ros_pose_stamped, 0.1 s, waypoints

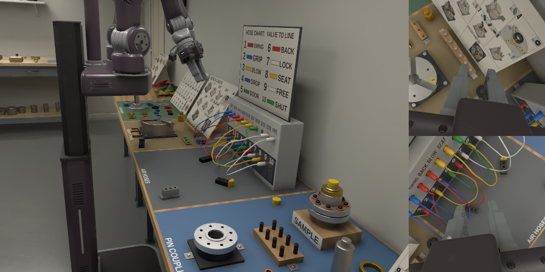R 326 -162 359, 37 -37 -85, -71 -71 0, 30. L 406 170 364, 40 40 -83, 71 -70 0, 24. Base. Camera -71 -1386 550, 31 90 -31, 95 -31 4
right_pose: {position: {x: 0.3258, y: -0.1622, z: 0.3589}, orientation: {x: 0.889, y: -0.368, z: 0.251, w: 0.106}}
right_gripper: {position: 0.0296}
left_pose: {position: {x: 0.4061, y: 0.1703, z: 0.3642}, orientation: {x: -0.881, y: -0.369, z: -0.273, w: 0.114}}
left_gripper: {position: 0.0239}
base: {forward: 0.0000, left: 0.0000, turn_left: 0.000}

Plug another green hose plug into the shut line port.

right_pose: {position: {x: 0.3256, y: -0.1613, z: 0.3591}, orientation: {x: 0.889, y: -0.367, z: 0.251, w: 0.109}}
left_pose: {position: {x: 0.4058, y: 0.1712, z: 0.3642}, orientation: {x: -0.882, y: -0.367, z: -0.273, w: 0.112}}
base: {forward: -0.0153, left: 0.0833, turn_left: 0.000}
